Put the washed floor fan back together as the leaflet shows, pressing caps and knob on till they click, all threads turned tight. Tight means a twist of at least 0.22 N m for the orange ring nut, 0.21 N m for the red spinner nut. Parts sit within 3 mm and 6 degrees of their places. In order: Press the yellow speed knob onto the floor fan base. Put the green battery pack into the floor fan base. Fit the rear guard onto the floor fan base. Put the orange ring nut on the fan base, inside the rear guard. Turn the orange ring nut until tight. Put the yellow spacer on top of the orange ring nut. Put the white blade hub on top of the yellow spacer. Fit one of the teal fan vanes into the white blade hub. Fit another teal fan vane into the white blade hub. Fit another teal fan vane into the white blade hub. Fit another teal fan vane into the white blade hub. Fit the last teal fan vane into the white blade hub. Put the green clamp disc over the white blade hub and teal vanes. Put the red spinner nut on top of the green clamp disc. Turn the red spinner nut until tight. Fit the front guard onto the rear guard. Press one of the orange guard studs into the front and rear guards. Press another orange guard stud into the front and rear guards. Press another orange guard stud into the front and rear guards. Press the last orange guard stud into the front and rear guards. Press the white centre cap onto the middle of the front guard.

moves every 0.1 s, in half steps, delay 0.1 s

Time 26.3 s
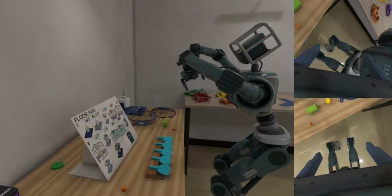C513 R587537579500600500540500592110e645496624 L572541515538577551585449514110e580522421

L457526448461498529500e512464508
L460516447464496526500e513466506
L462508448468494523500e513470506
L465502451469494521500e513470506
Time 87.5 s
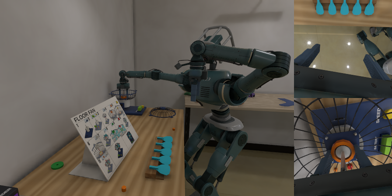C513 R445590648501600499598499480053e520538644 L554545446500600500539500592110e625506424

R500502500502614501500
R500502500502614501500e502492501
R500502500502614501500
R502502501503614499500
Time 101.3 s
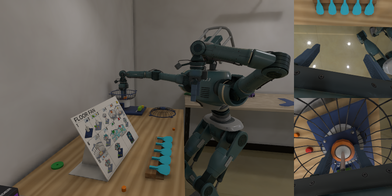C513 R445590648500600499527501596054e520539644 L554545446500600500539500592110e625506424

R499500502500516500500
R499500502502560501500
R501500503502600501500
R501500503502616501500
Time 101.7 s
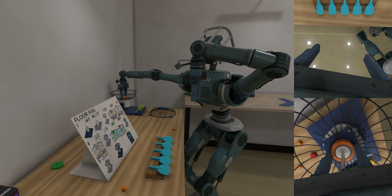C513 R445590648500600499553500585054e520539644 L554545446500600500539500592110e625506424

R501500503502620501500e502490501
R501500503500620500500
R501500503500620500500
R501500503502620501500
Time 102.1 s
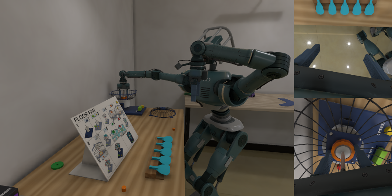C513 R445590648500600499599500513054e520538644 L554545446500600500539500592110e625506424

R501500503502622501500
R501500503502618501500
R501500503503620499500
R501500503503620499500
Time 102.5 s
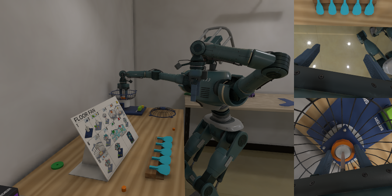C513 R445590648500600499572499431054e520538644 L554545446500600500539500592110e625506424

R501500503502618501500
R502500501502618501500
R502500501502620501500
R502500501503618499500
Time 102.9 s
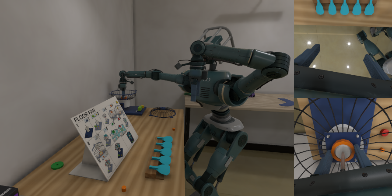C513 R445590648500600499492499400054e520538644 L554545446500600500539500592110e625506424

R502500501501618498500e497496497
R502500501501618498500
R502500501501620498500
R502500501501620498500
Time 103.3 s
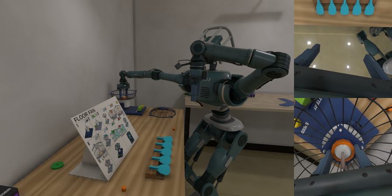C513 R445590648500600499418499442054e520538644 L554545446500600500539500592110e625506424

R502500501501620498500
R502500501501620498500
R502500501501618498500e500490496
R502500501501620498500
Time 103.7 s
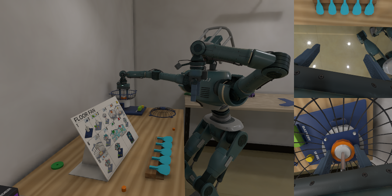C513 R445590648500600499404500527054e520538644 L554545446500600500539500592110e625506424

R502500501501620498500
R502500501500620500500
R500500500500604500500
R500500500500562500500
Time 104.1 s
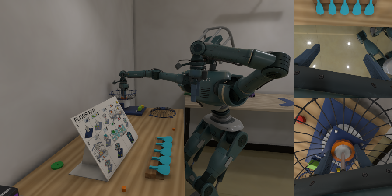C513 R445590648500600500459500591054e520537644 L554545446500600500539500592110e625506424

hold
hold
R501500503500500500510
hold
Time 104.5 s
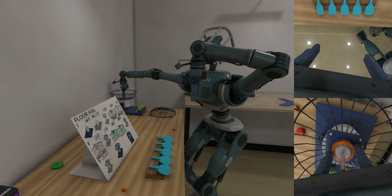C513 R445590648500600500475500597054e520537644 L554545446500600500539500592110e625506424

R500500500
hold
R499500497500498500500
R500500500500468500500
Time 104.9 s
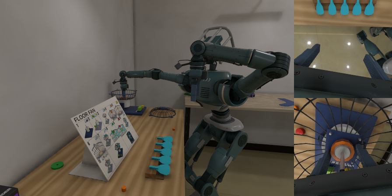C513 R445590648500600500475500597064e520537644 L554545446500600500539500592110e625506424

R500500500500426500500
R500500500501402498500
R500500500501396498500
R500498500500394500500
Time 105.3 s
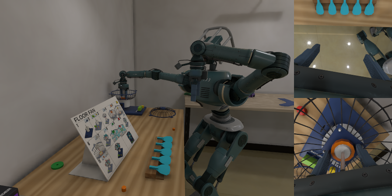C513 R445590648501600500428500570064e520537644 L554545446500600500539500592110e625506424

R499498502498394499500
R499498502498396499500
R500500500500396500500
R502500501500394500500
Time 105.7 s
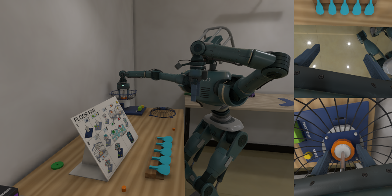C513 R445590649500600500401500488064e520538644 L554545446500600500539500592110e625506424

R502500501500396500500
R500498500500394500500
R500498500500394500500e502494501
R500500500500394500500
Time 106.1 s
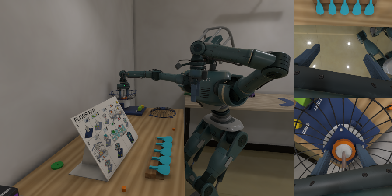C513 R445590649500600500431500428064e520538644 L554545446500600500539500592110e625506424

R498500499498396499500
R499500502500396500500
R500498500500396500460
R502498501500426500460
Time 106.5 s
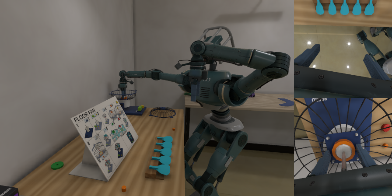C513 R445590649500600500502500400064e520538644 L554545446500600500539500592110e625506424

R500500500500468500460
R500500504500494500490
R500500504500502500490
R500500504500530500490
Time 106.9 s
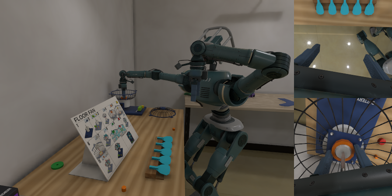C513 R445590648500600500526500403054e520538644 L554545446500600500539500592110e625506424

R500500504500570500500
R500500504500596500500
R500500504500604500500
R500500504500604500500
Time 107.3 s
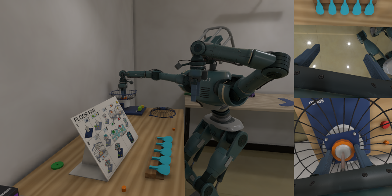C513 R445590648500600499475499403054e520538644 L554545446500600500539500592110e625506424

R500500504502602501500e500492500
R500500504502604501500
R500500504502602501500
R500500504500580500500
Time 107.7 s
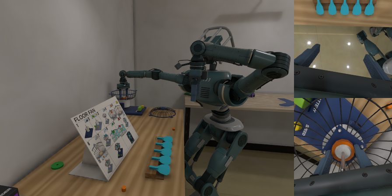C513 R445590648500600499412500453054e520537644 L554545446500600500539500592110e625506424

R502500505500550500500
R502500505502532501500
R502500505502526501500
R502500505500526500500
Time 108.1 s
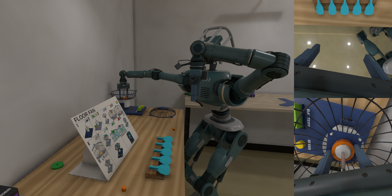C513 R445590648500600499403500477054e520537644 L554545446500600500539500592110e625506424

R502500505500526500500
R502500505502526501500
R502500505503526499500
R502500505503526499500
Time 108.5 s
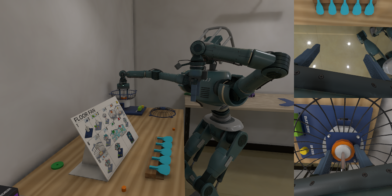C513 R445590648500600499400500494054e520537644 L554545446500600500539500592110e625506424

R502500505500524500500
R502500505500524500500
R502500505500526500500
R502500505503526499500
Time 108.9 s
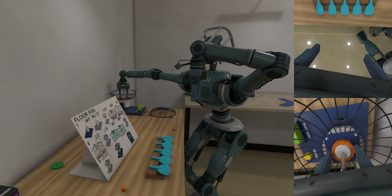C513 R445590648500600499401500510054e520537644 L554545446500600500539500592110e625506424

R502500505503526499500
R502500505500528500500
R500500500500494500500
hold
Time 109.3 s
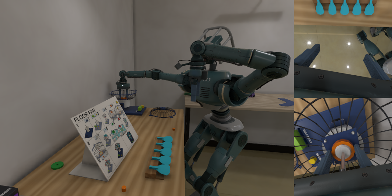C513 R445590648500600499403500524055e520537644 L554545446500600500539500592110e625506424

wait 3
R500500500500502500500
R500500500500506500500
R500500500500508500500
hold
hold
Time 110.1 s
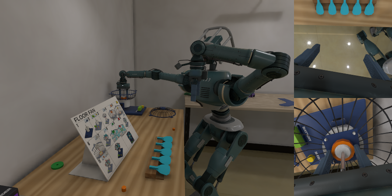C513 R445590648500600500402500518054e520537644 L554545446500600500539500592110e625506424

R500500500500506500512
hold
hold
hold
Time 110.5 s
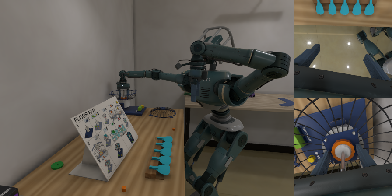C513 R445590648500600500402500520066e520537644 L554545446500600500539500592110e625506424

R500494500
R500468500
R501436498
R500404496497500501500
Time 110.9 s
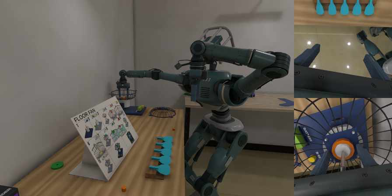C513 R445587648500600500402500521066e520536644 L554545446500600500539500592110e625506424

R497392488497500501478
R489422447490502502500
R481466400483506503500
R478500377479506504500
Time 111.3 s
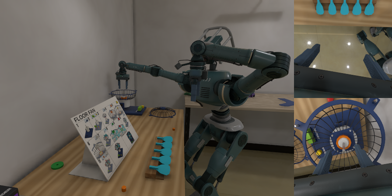C513 R444568643499600496402500522053e518529639 L554545446500600500539500592110e625506424

R477514374478506505500
R475518369475506507500
R477520369475508507500
R476520371477508507500
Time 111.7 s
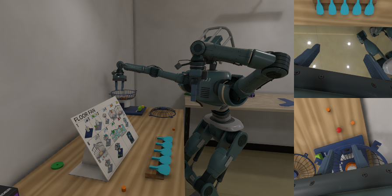C513 R439569616495598480404500526044e515531635 L554545446500600500539500592110e625506424

R475518373477506507500e484508471
R476518371476506509500
R476518371476508509500
R474516370476508509500
